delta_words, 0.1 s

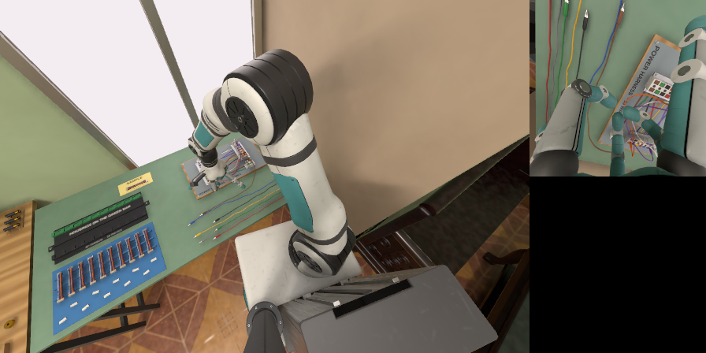R -204 709 412, 0 100 0, -2 0 100, 16, tips 0 -16 133, 113 -36 129, 9 13 133, -9 13 133, -112 -36 129. Base. Camera 832, 0 85 52, 100 0 0

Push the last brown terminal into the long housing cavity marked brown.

R left 35 down 8 near 50 tipnear 1 ccw 16 open 1t500500500i500500500m500500500r500500500l500500501 B500500500
